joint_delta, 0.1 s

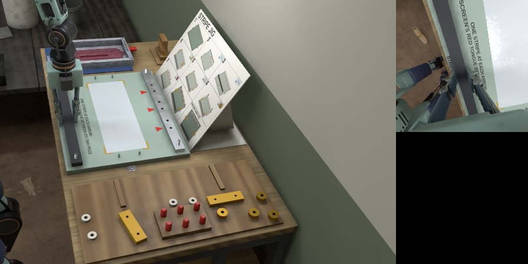R joints -46 36 -23 137 55 16 63, 319 133 43, 0 0 -100, 100 1 0, 29. Torso joints 429. Base. Camera 241 -1023 943, 32 71 -63, 94 -32 12

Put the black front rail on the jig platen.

R507502507500504497495471
